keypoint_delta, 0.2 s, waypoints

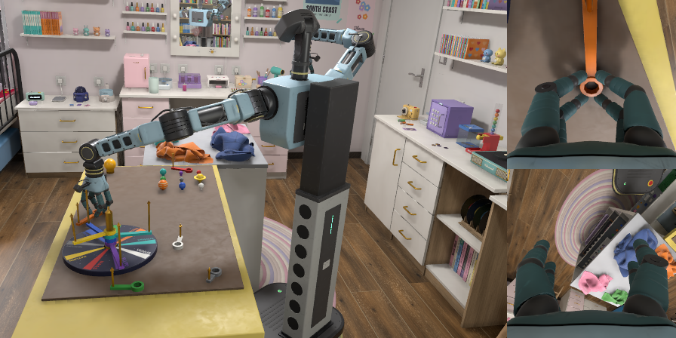R 254 394 2265, 0 100 0, -68 0 -74, 112, tips 19 -66 131, 19 66 131, -19 66 131, -19 -66 131. L -503 743 1464, 0 100 0, -91 0 43, 10, tips 19 12 130, 19 -13 131, -19 -12 130, -19 12 130. Base. Camera 766, 2 36 93, 100 -5 0

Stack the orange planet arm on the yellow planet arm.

R500500500 L500496500508499496490499504t499494497i500511496m500507497r500495498 B500500500
